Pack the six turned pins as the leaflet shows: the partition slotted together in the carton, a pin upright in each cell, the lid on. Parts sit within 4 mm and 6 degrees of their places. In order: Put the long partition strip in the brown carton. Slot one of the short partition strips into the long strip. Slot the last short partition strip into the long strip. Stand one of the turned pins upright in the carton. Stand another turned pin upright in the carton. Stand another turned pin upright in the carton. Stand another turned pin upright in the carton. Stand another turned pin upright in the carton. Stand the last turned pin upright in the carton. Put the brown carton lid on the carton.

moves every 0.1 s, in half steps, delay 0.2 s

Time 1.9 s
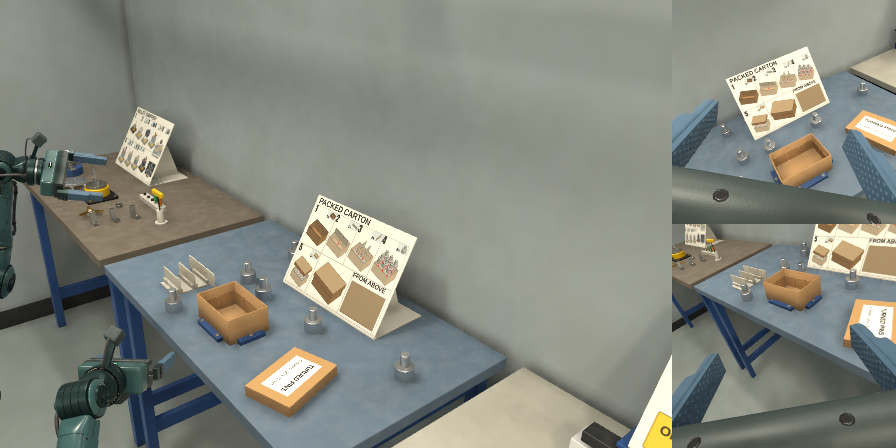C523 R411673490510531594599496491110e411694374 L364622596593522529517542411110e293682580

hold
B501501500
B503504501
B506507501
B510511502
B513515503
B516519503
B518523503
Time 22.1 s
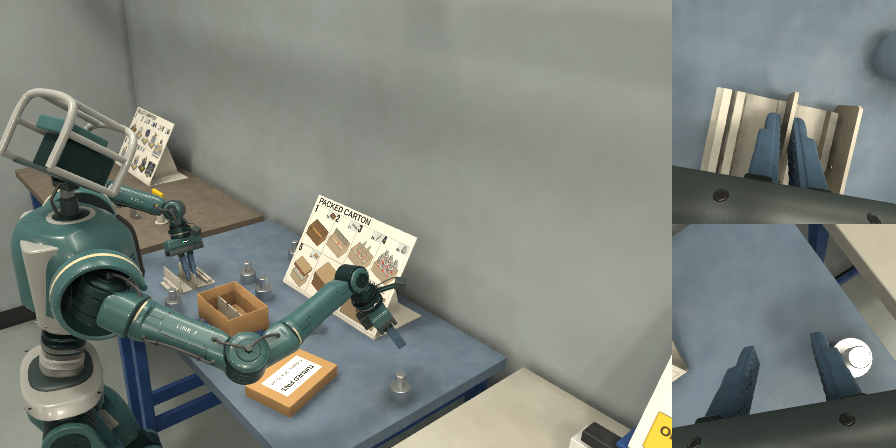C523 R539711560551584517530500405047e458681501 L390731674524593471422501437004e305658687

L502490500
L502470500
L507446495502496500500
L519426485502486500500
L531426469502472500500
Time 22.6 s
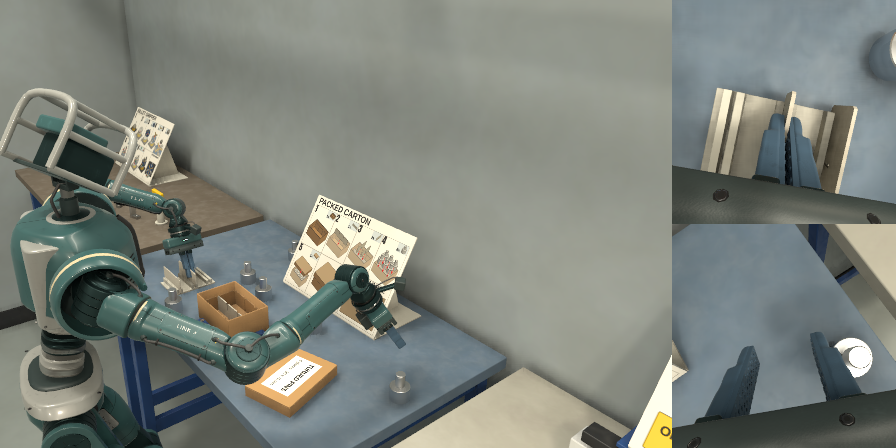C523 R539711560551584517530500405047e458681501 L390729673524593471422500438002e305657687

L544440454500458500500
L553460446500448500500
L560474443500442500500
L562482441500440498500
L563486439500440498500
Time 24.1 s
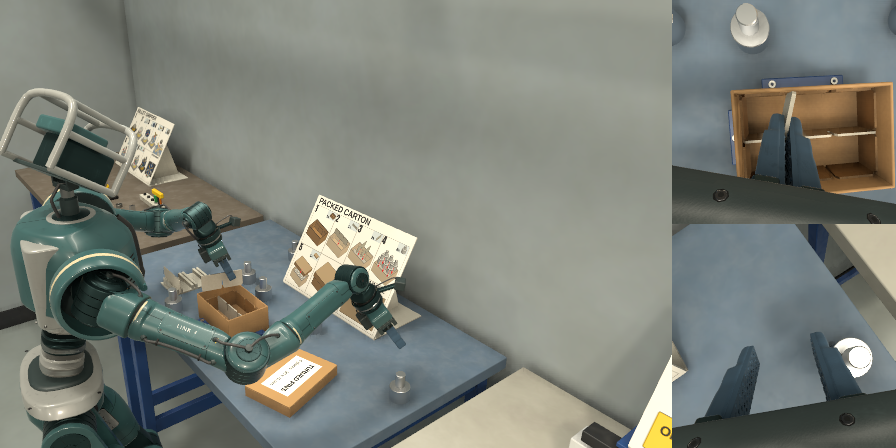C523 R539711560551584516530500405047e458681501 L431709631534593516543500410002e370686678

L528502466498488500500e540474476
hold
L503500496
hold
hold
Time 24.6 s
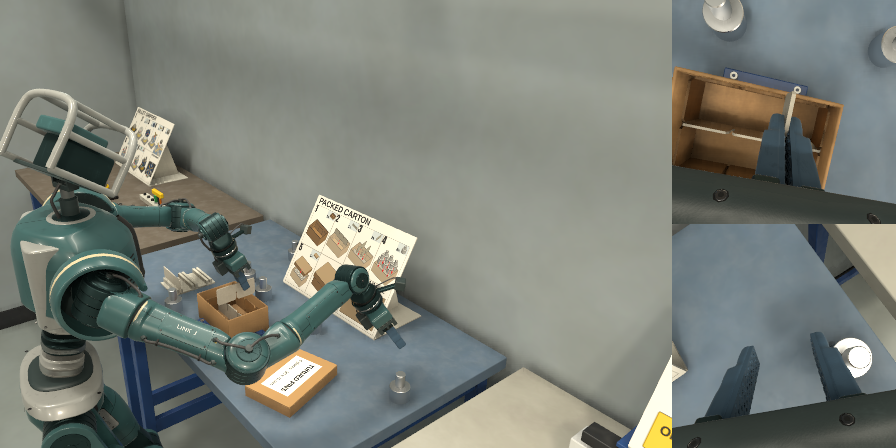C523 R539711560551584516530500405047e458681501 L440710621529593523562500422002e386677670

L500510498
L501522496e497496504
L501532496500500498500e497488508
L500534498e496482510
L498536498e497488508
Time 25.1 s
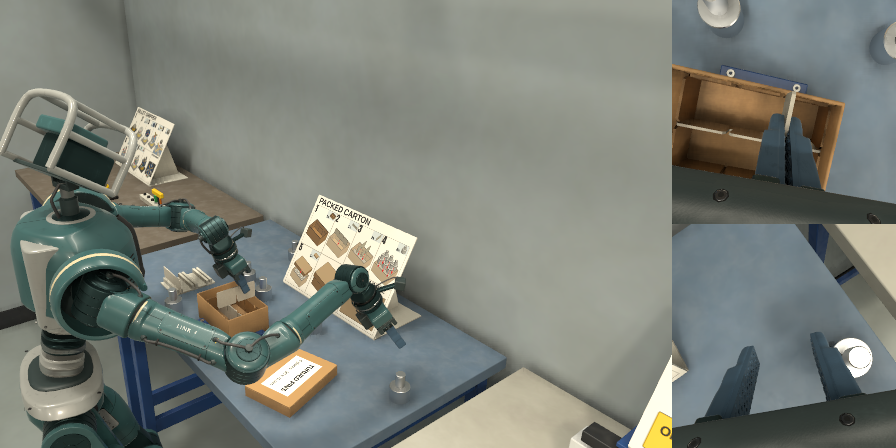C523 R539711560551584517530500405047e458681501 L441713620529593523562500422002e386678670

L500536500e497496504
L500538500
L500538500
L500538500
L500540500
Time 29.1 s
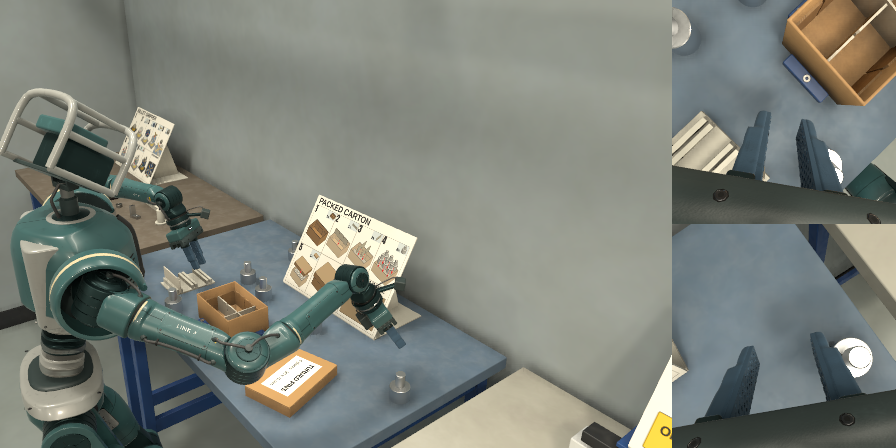C523 R539711560551584517530500405047e458681501 L401710654535593487465500406024e311658690

L420502554500554500500
L425502551500546500500e449486467
L440502543500530500500
L461502530500514500500
L480502513
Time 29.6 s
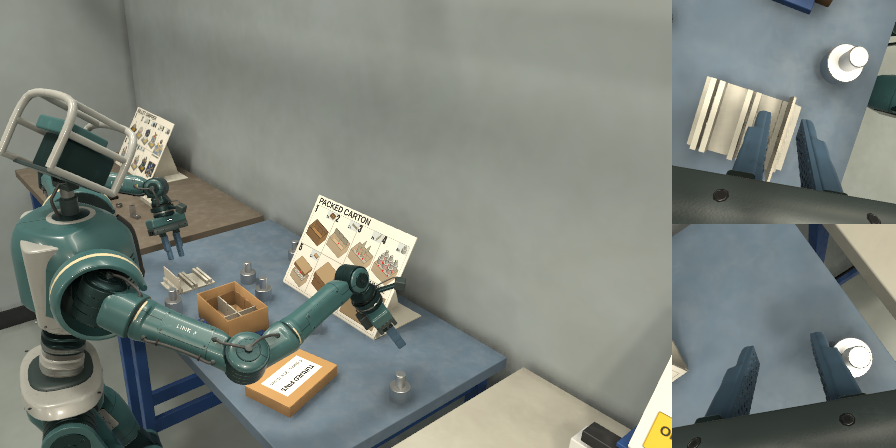C523 R539711560551584517530500405047e458681501 L380711669525593472426500432024e291651680

hold
hold
hold
L507512493
L513528484
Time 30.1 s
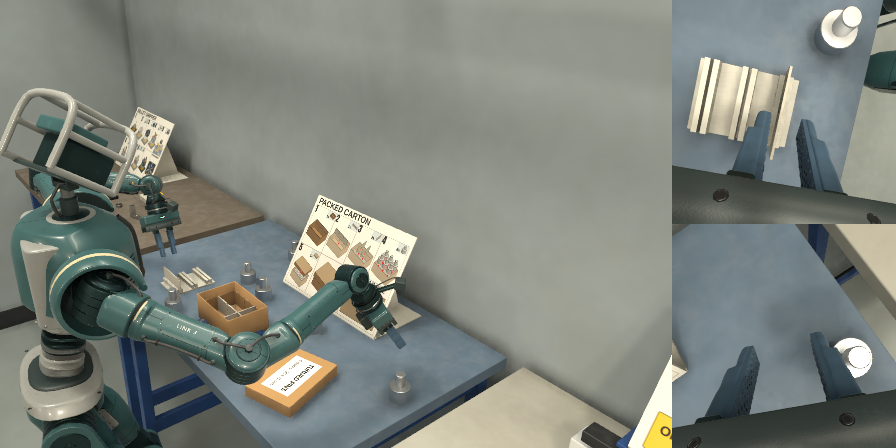C523 R539711560551584517530500405047e458681501 L374711673524593471422500437024e288650677

L521546473
L525560468502502498500
L523564473
L513560484
L505550495
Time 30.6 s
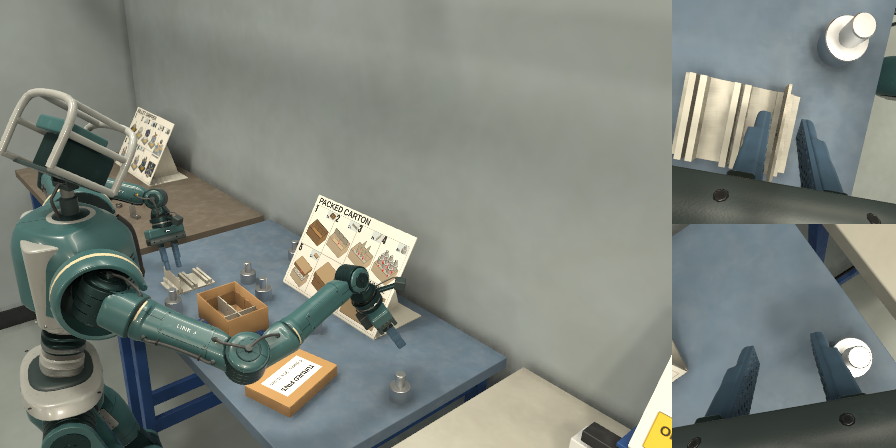C523 R539711560551584516530500405047e458681501 L379722667524593471422501438024e292651681

L500538498
L500522500
hold
hold
hold
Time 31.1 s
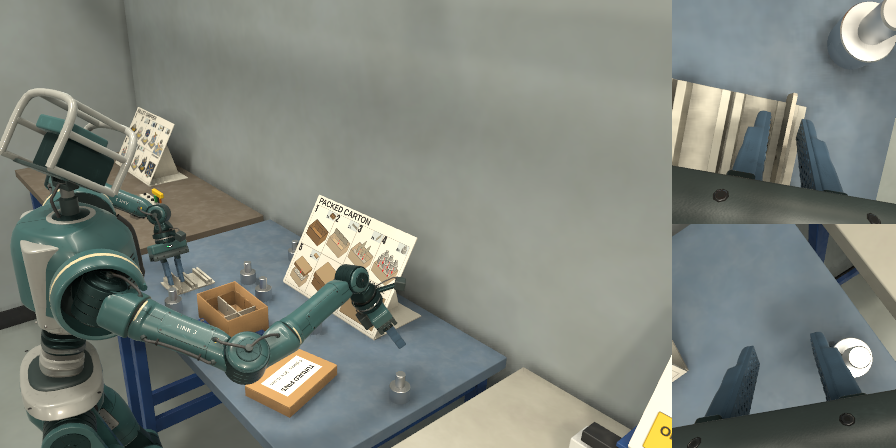C523 R539711560551584517530500405047e458681501 L380732666524593472422501438024e297653683

L500498500500498500476
hold
L500500500
hold
hold
hold
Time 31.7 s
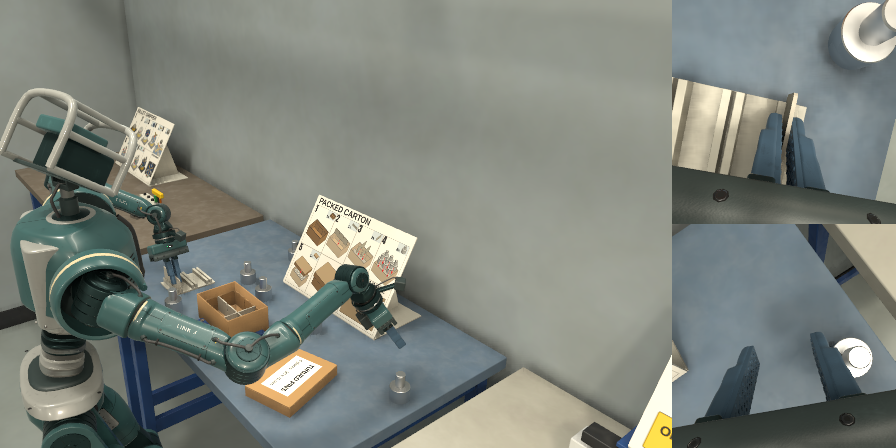C523 R539711560551584517530500405047e458681501 L380732666524593472422501437006e297653683

L502490502
L500472502
L510448500500494500500
L529432497500486498500
L544432489500472500500
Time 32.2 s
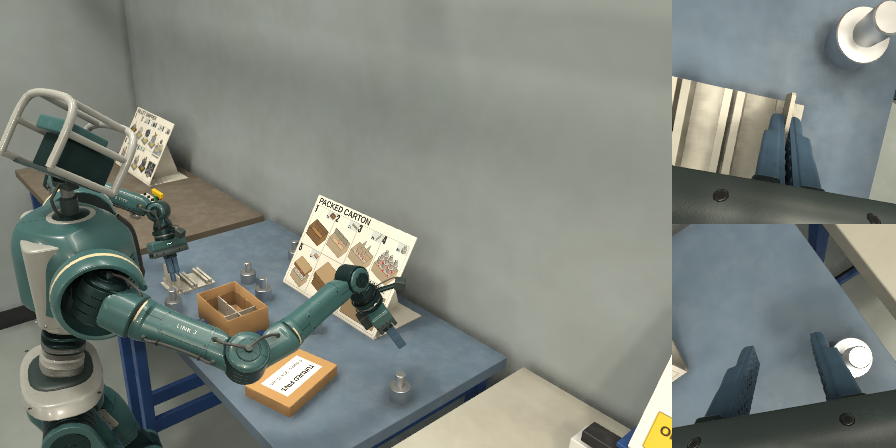C523 R539711560551584517530500405047e458681501 L380728666524593472422500437002e296653683

L552446478500456500500
L557460471500446500500
L560470465500442500500
L561476463500442500500
L561482461500442500500
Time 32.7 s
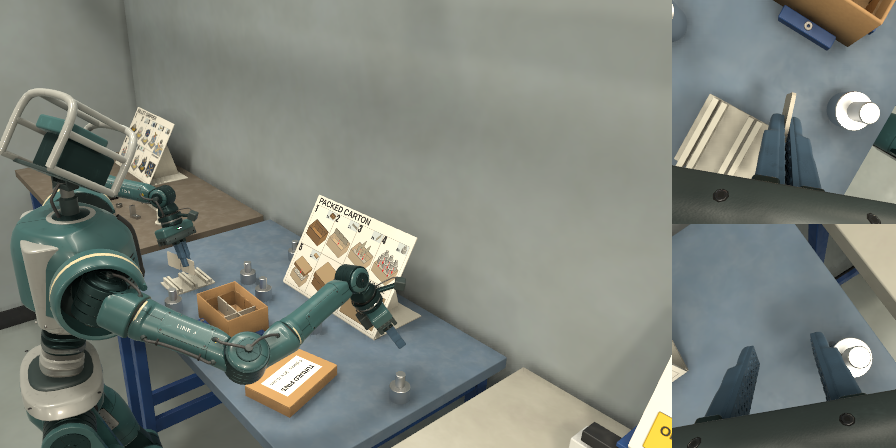C523 R539711560551584516530500405047e458681501 L393713661532593481448501414002e300654685

L559484461500442498500
L559486459500442498500e608522522
L559490459498442498500e619516513
L560494457498444500500e627522504
L558498457498444500500e631520493
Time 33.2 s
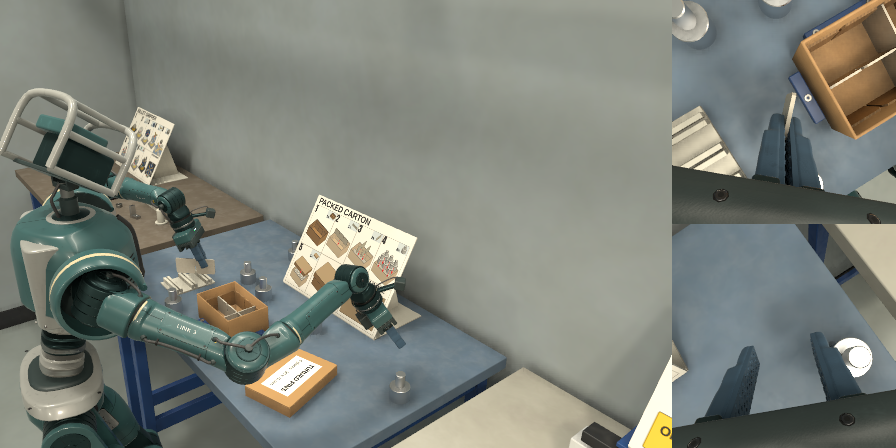C523 R539711560551584516530500405047e458681501 L409709650538593499497501400002e323661692

L556498456500442500500e632520483
L554502456500442500500e631518468
L556504454500444500500
L551506458500456500500
L543508462500472500500
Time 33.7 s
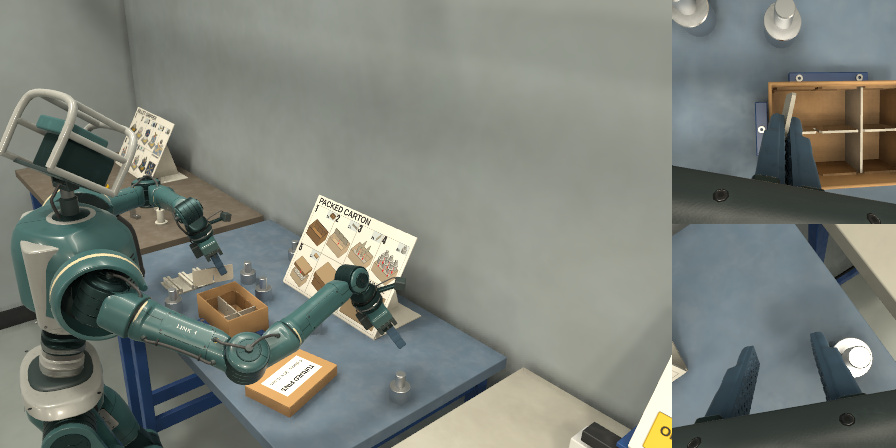C523 R539711560551584516530500405047e458681501 L424709638533593517547500412002e357666689

L529508472498488498500
L514504486498496498500
hold
hold
hold
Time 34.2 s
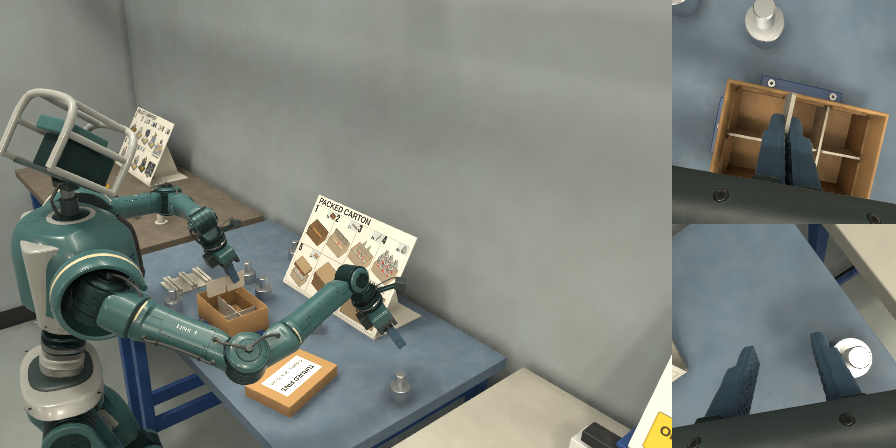C523 R539711560551584517530500405047e458681501 L432710631530593522562499421002e374669681

L500510500500500502500
L500522500
L500532498
L500534498
L500538500
L500538500
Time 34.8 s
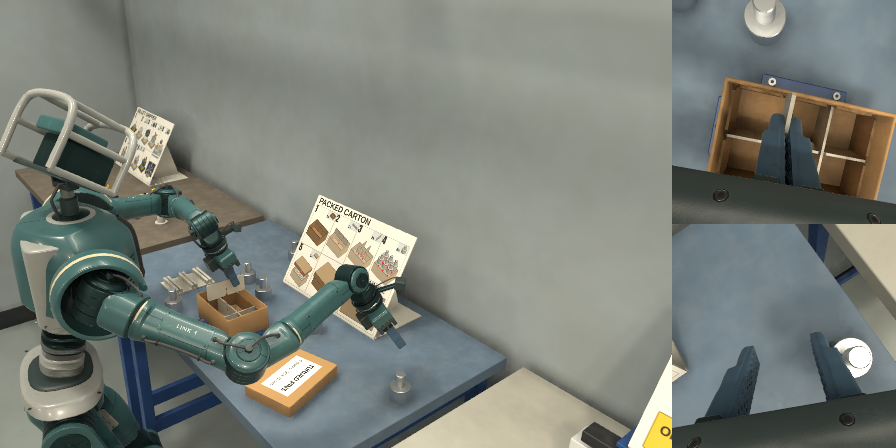C523 R539711560551584517530500405047e458681501 L432714631529593522562500421002e374671681

L500538500
L500538500
L500538500
L500540498
L500538498
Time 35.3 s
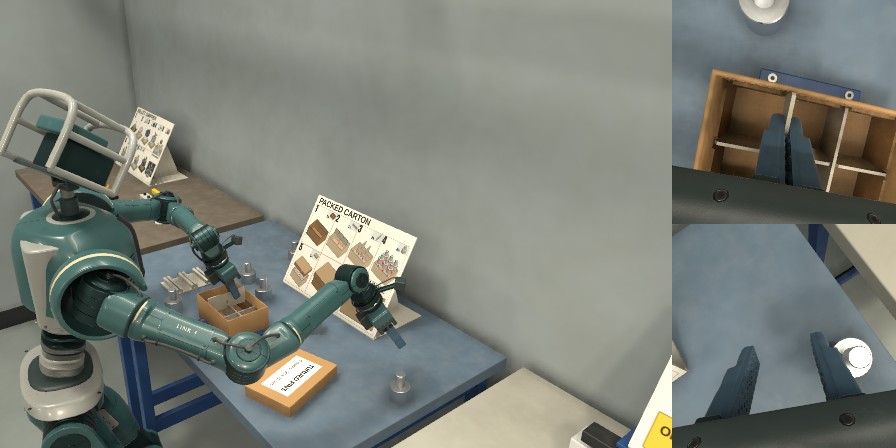C523 R539711560551584517530500405047e458681501 L432724631529593522562500421002e373676680

L500534498
L500520498
L500508500
hold
hold
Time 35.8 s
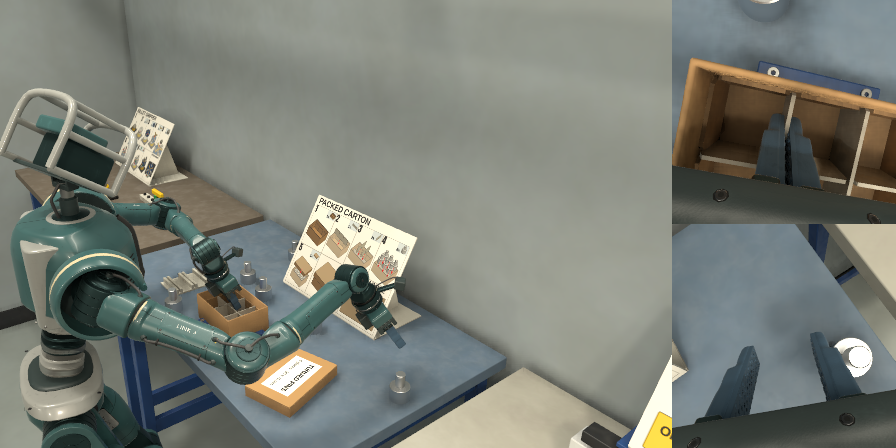C523 R539711560551584517530500405047e458681501 L432732631529593523562500421002e372680680

L500500500500500500500
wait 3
L502500500500500500522
hold
hold
L500500500
hold
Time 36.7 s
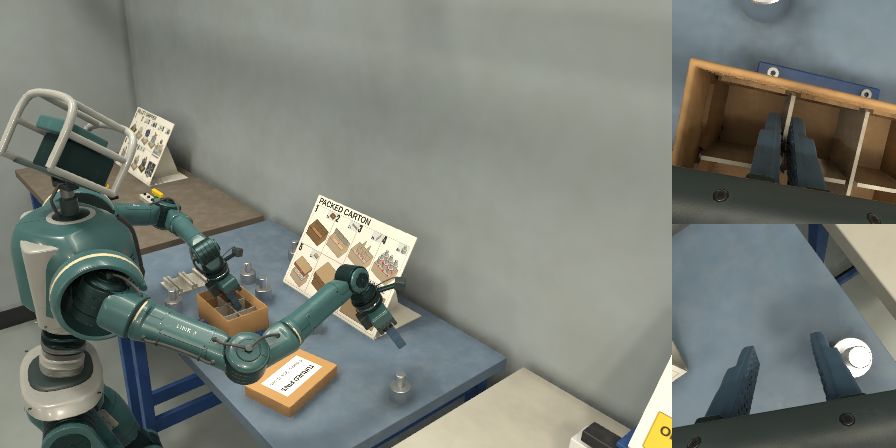C523 R539711560551584517530500405047e458681501 L432732631529593523562500421012e372680680

hold
L500494500
L500478500
L500458500
L498436500
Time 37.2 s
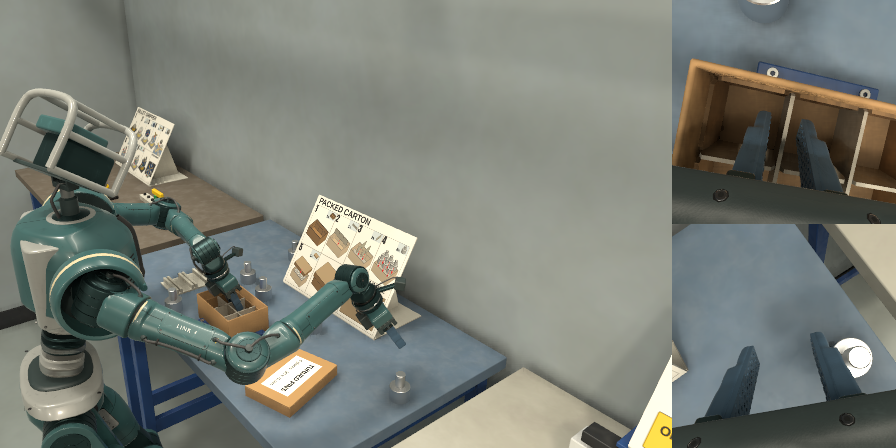C523 R539711560551584517530500405047e458681501 L432731631529593523562500421024e372680680

L504424513
L514430541
L525446571502498498500
L537466597503498494500
L543480610505500493500
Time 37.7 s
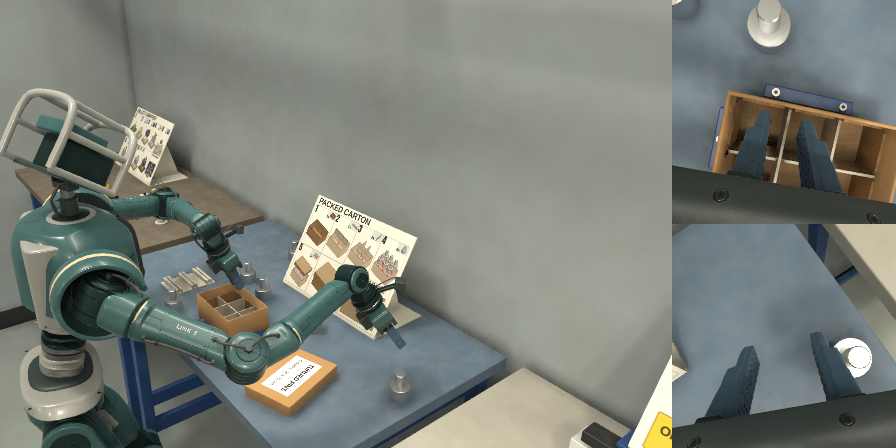C523 R539711560551584517530500405047e458681501 L434715637529593523562500421024e372672682

L544488617507500493500
L546492619508500491500
L546496619508500491500e469486513
L544500618506500491500
L544500617506500491500
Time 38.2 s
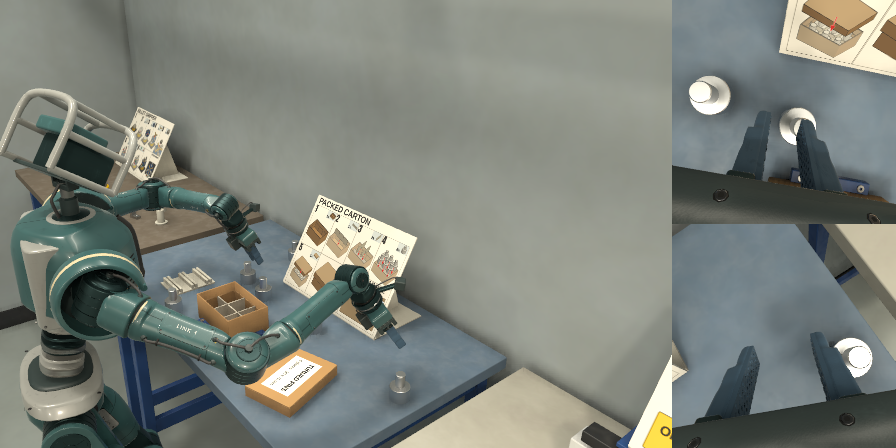C523 R539711560551584517530500405047e458681501 L444710663534590527562500422024e361668688

L546502619508498491500
L546502617508498491500
L544502615508500491500
L543504610506500491500
L539504597505500493500
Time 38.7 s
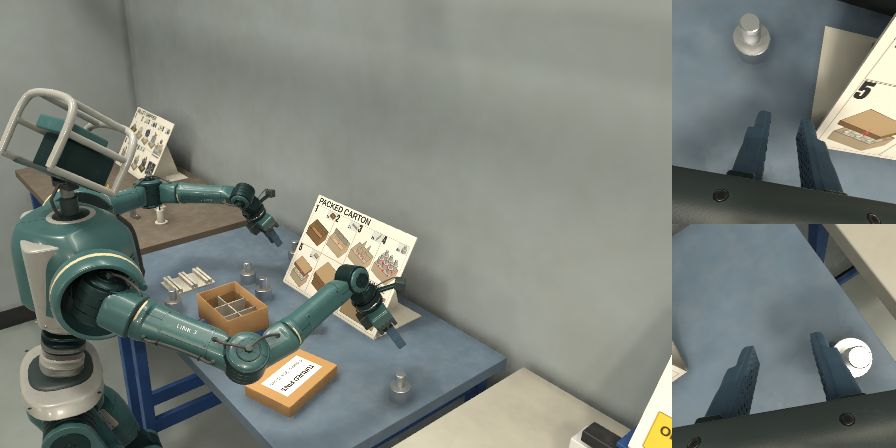C523 R539711560551584517530500405047e458681501 L456710698541585533563500422024e359666689

L529502572
L519500544
L509502518
hold
hold
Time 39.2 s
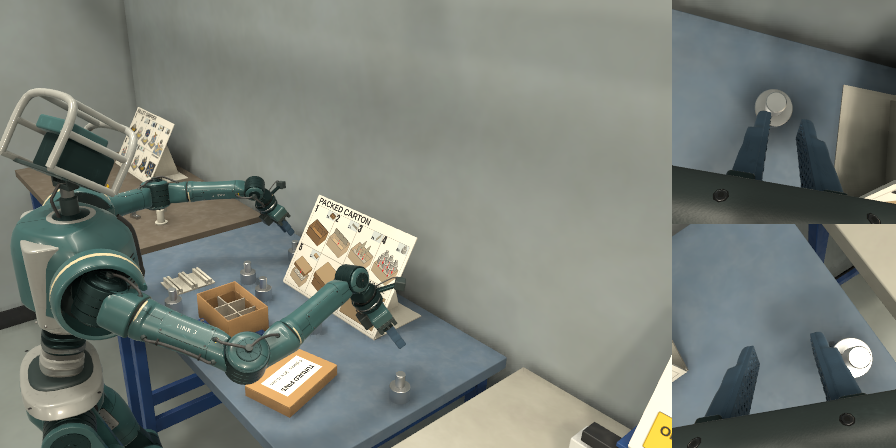C523 R539711560551584516530500405047e458681501 L463711718544582535563500422024e364667687

hold
hold
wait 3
L509512509500500498522
L515524519
L520544528502500498500
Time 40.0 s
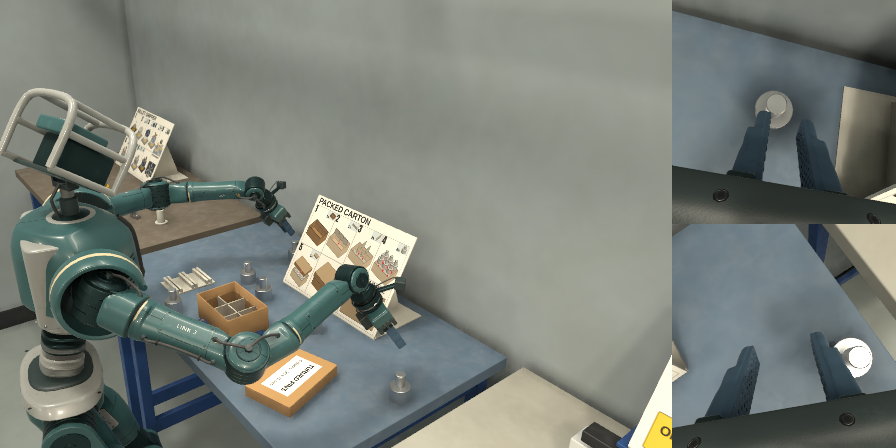C523 R539711560551584517530500405047e458681501 L463711717544582536563500422024e365667686

L522552530
L517552521
L511540510
L504522503
hold
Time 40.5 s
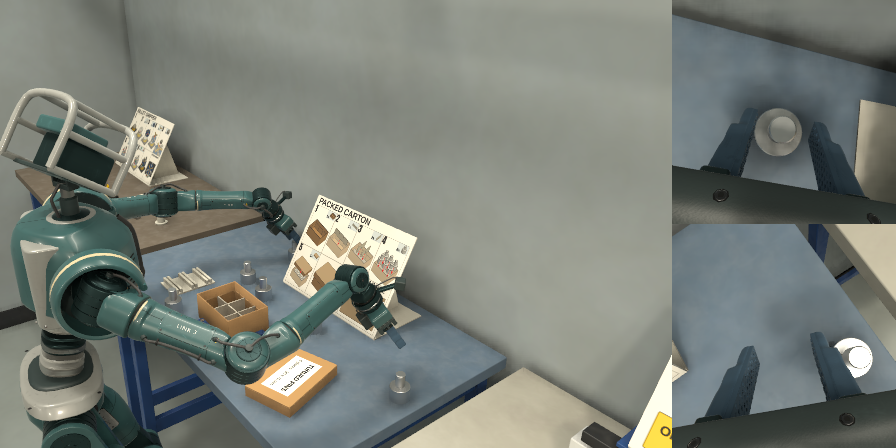C523 R539711560551584516530500405047e458681501 L468723724545581537563500422046e371671683

hold
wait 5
L500500502500500500467
hold
hold
hold
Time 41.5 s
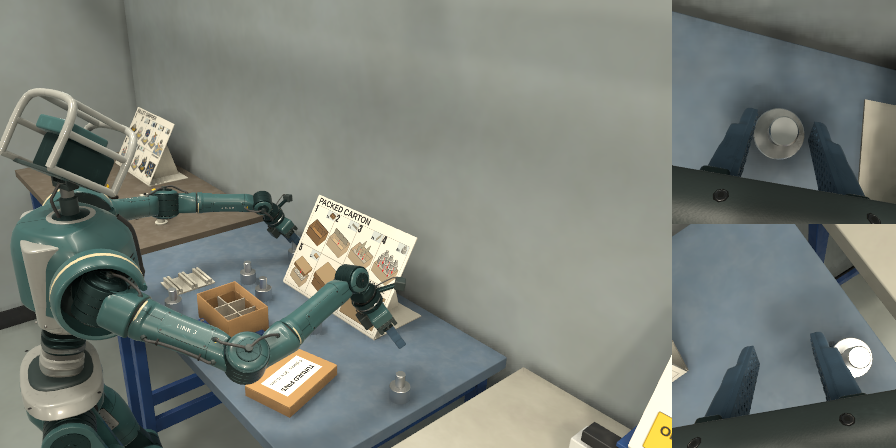C523 R539711560551584517530500405047e458681501 L468724724545581537563500422045e372672682

hold
hold
L496488499
L490468496
L481440477500502498500
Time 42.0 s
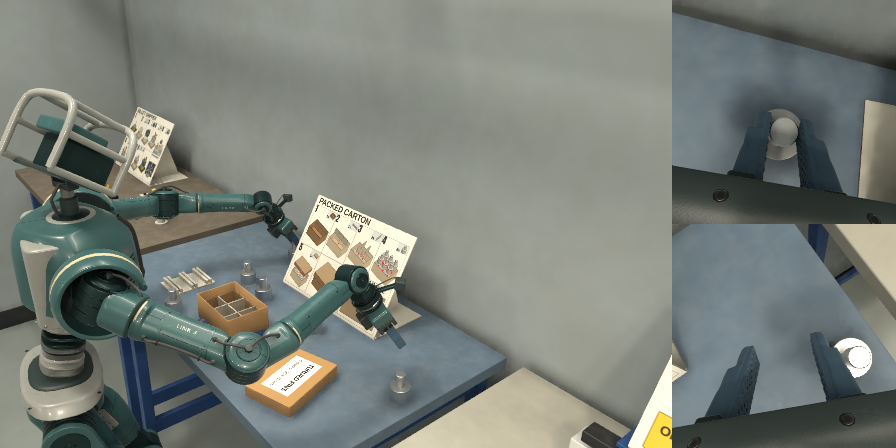C523 R539711560551584517530500405047e458681501 L468724724545581537563500422023e372672682

L467422442500506498500
L456422408500512498500
L453436387500514498500e441474527
L457452376500516500500e450482518
L458464370500518500500e468488511
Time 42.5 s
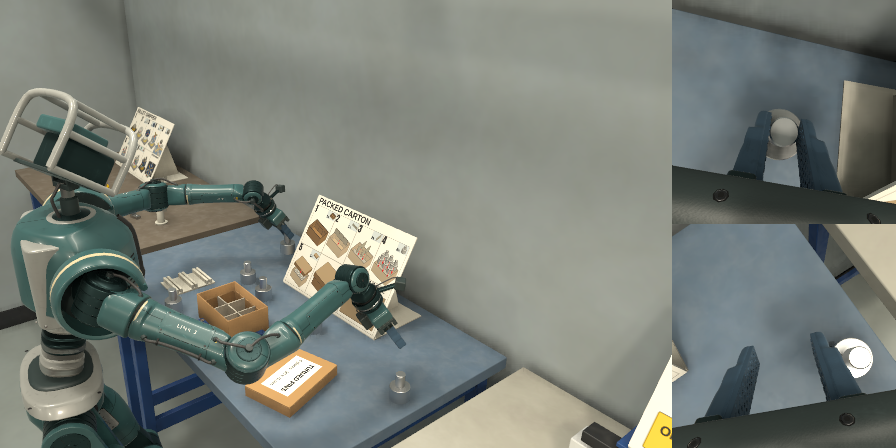C523 R539711560551584517530500405047e458681501 L463713716546581535561500421023e361668688

L461470366500518500500e479492507
L461476366500518500500e487496504
L463480366500518498500e500498500
L463486366500518498500e513498496
L465488365500518500500e528502492
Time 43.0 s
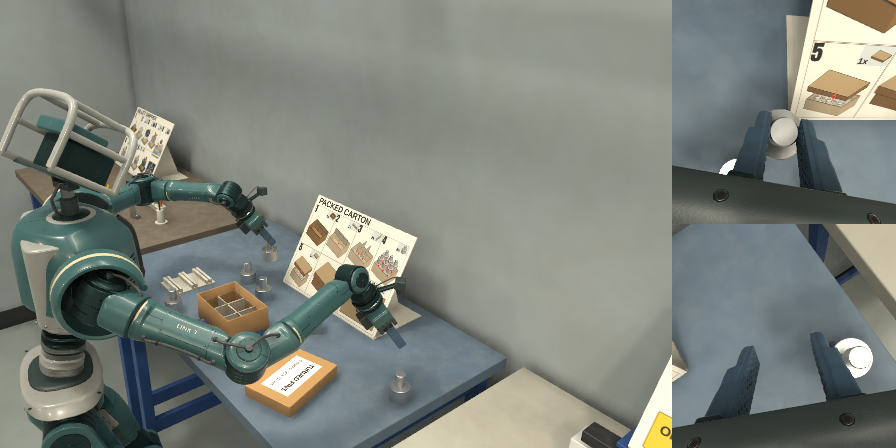C523 R539711560551584517530500405047e458681501 L451703680551582527547500412023e353665691

L465492363500518500500e540504488
L467496363498516500500e551506484
L468500369498514500500e563506476
L472502386500512498500
L477502415
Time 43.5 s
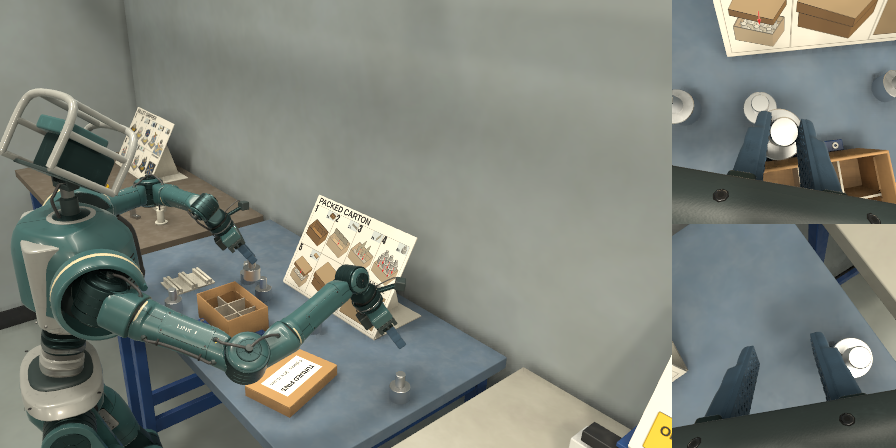C523 R539711560551584516530500405047e458681501 L443702648554582520534500406023e360666688

L486502451
L495498479
L499498494
hold
hold
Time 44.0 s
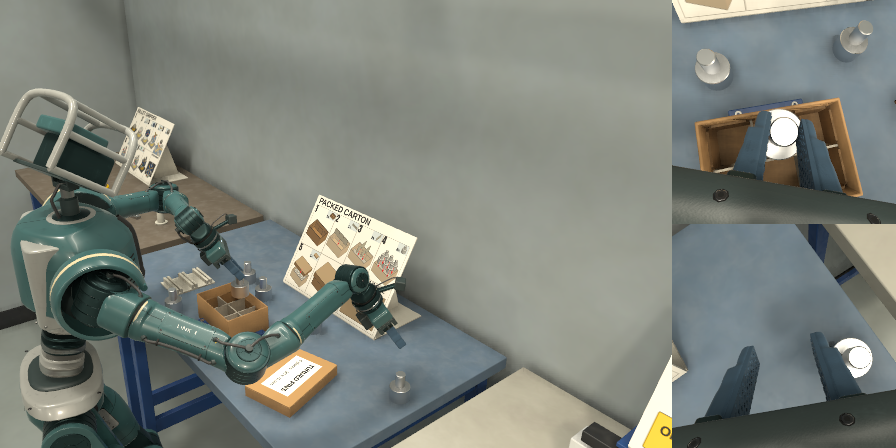C523 R539711560551584516530500405047e458681501 L437703626555582516528500404023e372668683

hold
L498506500
L498518498
L498528498
L498530498
L498532500
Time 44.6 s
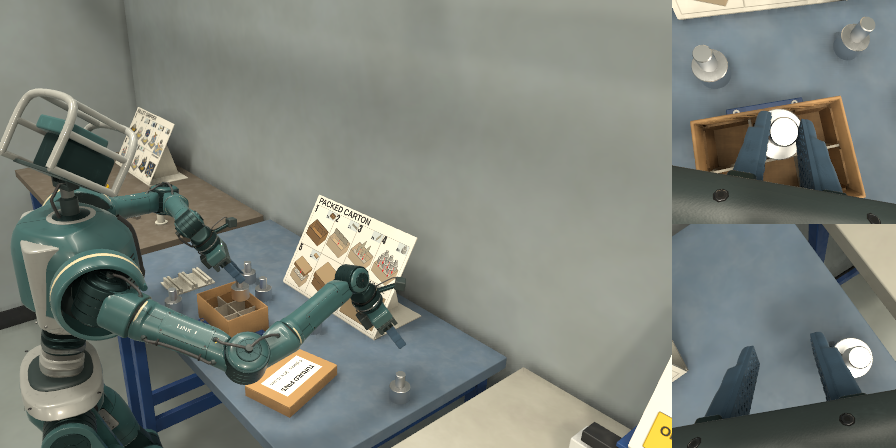C523 R539711560551584517530500405047e458681501 L437706626555582516528500404023e372669683

L498532500
L498532500
L500532500
L500536500
L498536500
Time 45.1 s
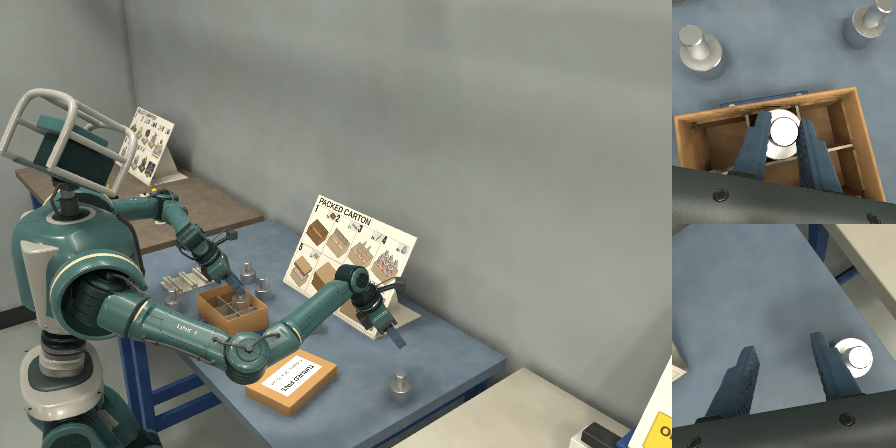C523 R539711560551584517530500405047e458681501 L437716626555582516528500404023e370674682

L498534498
L498528500e496508499
L498516500
hold
hold
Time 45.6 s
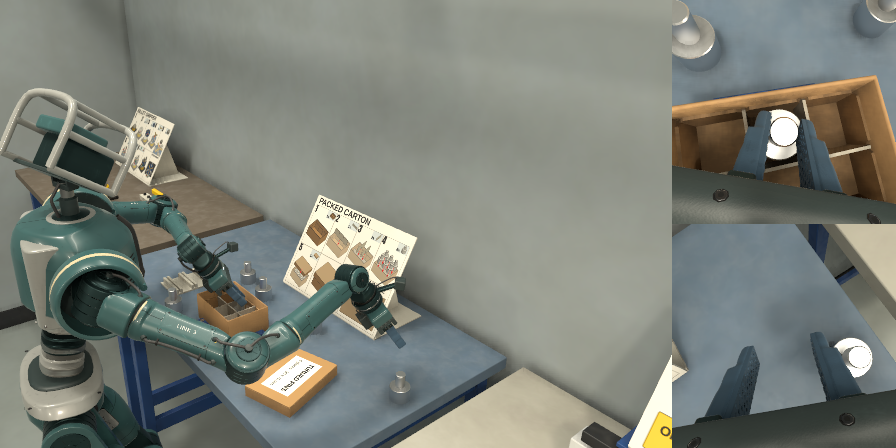C523 R539711560551584517530500405047e458681501 L437724626556581516528500404023e369678682

hold
L500498500500500500500
hold
hold
hold
L498496500
